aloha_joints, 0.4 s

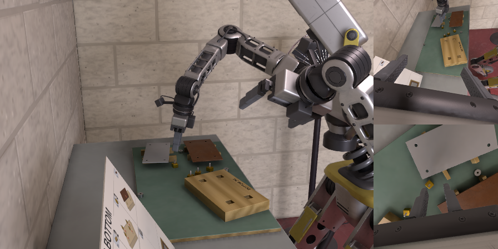R joints -53 132 39 108 -85 63 73, 458 -292 86, 16 -13 -98, -38 -92 7, 32. L joints 49 60 2 111 -61 97 -50, 371 248 345, 26 -79 -56, -91 0 -41, 110. Torso joints 349. Base. Camera 718 1004 585, -21 -93 -31, -97 23 -2
[0.851, 1.049, 0.037, 1.937, -1.067, 1.690, -0.879, 1.00, -0.933, 2.308, 0.683, 1.880, -1.488, 1.098, 1.267, 0.29, 0.349, 0.000, 0.000, 0.000]

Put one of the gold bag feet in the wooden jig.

[0.848, 1.049, 0.038, 1.939, -1.068, 1.689, -0.879, 1.00, -0.966, 2.257, 0.734, 1.855, -1.436, 1.091, 0.892, 0.29, 0.350, 0.000, 0.000, 0.000]
